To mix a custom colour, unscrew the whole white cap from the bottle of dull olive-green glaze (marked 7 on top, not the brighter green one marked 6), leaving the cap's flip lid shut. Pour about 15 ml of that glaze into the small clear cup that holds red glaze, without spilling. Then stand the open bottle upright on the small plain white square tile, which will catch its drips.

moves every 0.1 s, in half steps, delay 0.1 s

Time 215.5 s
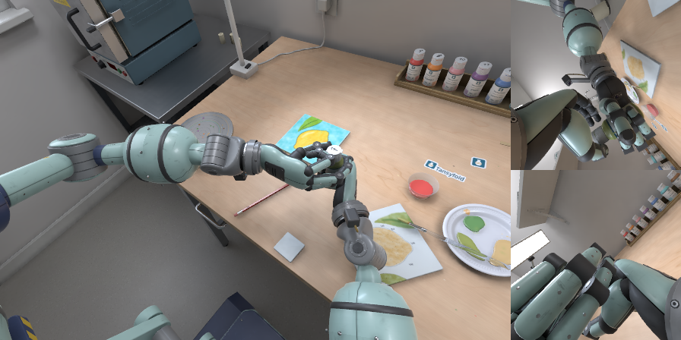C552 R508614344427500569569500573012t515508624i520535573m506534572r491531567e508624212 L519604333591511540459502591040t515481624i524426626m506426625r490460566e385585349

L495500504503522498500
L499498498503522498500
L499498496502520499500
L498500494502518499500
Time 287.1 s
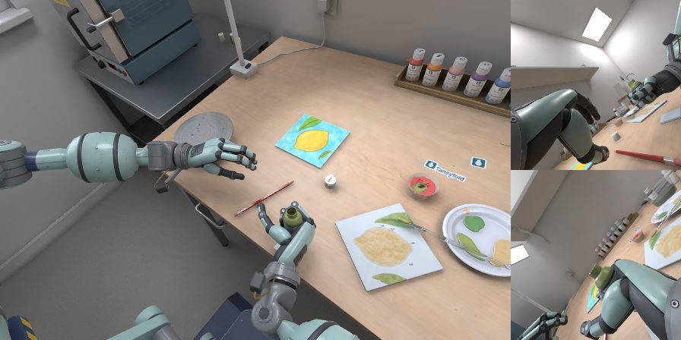C552 R488626323463504593593502537012t515508624i520534573m506534572r491530567e532603213 L471628350578562489439579509048t515485624i524422625m506422625r490460566e345587340

R484534492e483518508
R495530496502500499500e488512507
R499520498
R499508498
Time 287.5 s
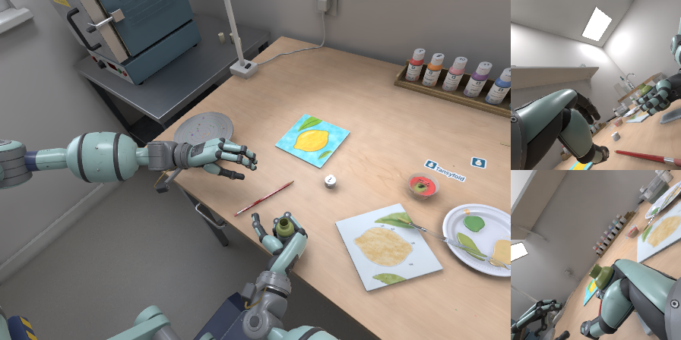C552 R486632323463503593593502537012t515508624i520534573m506534572r491530567e530606213 L471628350578562489439579509048t515485624i524422625m506422625r490460566e345587340

hold
hold
hold
R499498498
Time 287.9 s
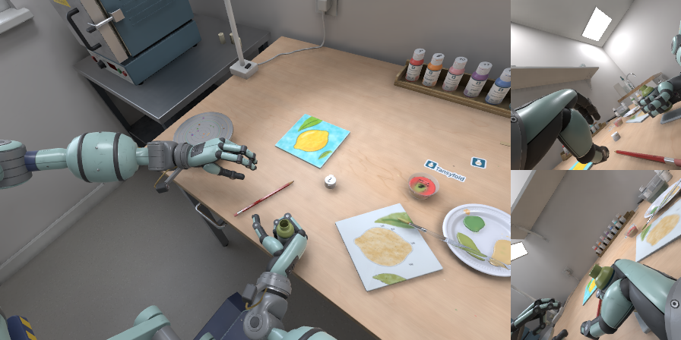C552 R486633323463503593593502537012t515508624i520534573m506534572r491530567e529606213 L471628350578562489439579509048t515485624i524422625m506422625r490460566e345587340

hold
hold
hold
hold
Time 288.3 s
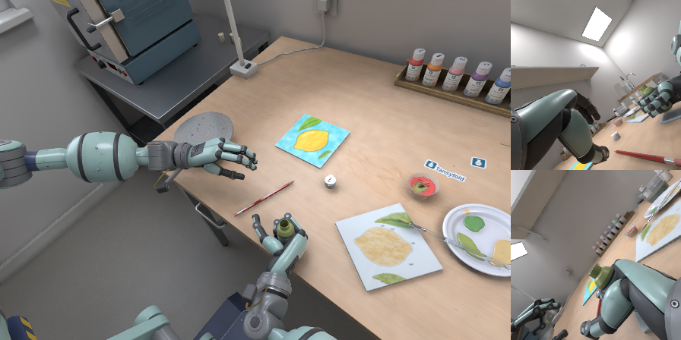C552 R486633323463503593593502537012t515508624i520534573m506534572r491530567e529606213 L471628350578562489439579509048t515485624i524422625m506422625r490460566e345587340

hold
hold
hold
R499506498
